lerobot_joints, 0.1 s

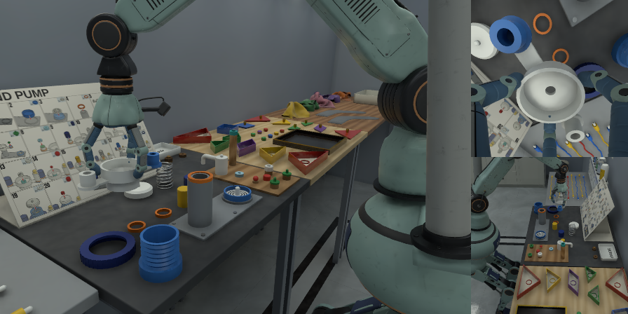R joints -31 30 88 -7 53 -83, 457 276 135, 1 0 -100, -46 89 0, 75, tips 0 -44 146, 40 24 146, -40 24 146. Torso joints 214. Base. Camera -79 701 376, 50 -81 -31, -84 -54 4
{"j1.pos": -30.5, "j2.pos": 30.2, "j3.pos": 88.0, "j4.pos": -6.8, "j5.pos": 52.8, "j6.pos": -83.3, "grip.pos": 53, "thumb_x.pos": 0.0, "thumb_y.pos": -43.7, "thumb_z.pos": 145.5, "index_x.pos": 40.2, "index_y.pos": 23.9, "index_z.pos": 146.1, "middle_x.pos": -40.0, "middle_y.pos": 23.5, "middle_z.pos": 145.9, "t1.pos": 213.5, "forward.pos": 0.0, "left.pos": 0.0, "turn_left.pos": 0.0}

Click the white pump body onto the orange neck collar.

{"j1.pos": -30.0, "j2.pos": 20.9, "j3.pos": 100.1, "j4.pos": -6.6, "j5.pos": 50.6, "j6.pos": -84.7, "grip.pos": 43, "thumb_x.pos": 0.0, "thumb_y.pos": 1.3, "thumb_z.pos": 125.3, "index_x.pos": -13.7, "index_y.pos": -7.9, "index_z.pos": 111.3, "middle_x.pos": 13.6, "middle_y.pos": -8.1, "middle_z.pos": 111.1, "t1.pos": 213.5, "forward.pos": -0.1, "left.pos": 0.0, "turn_left.pos": 0.0}
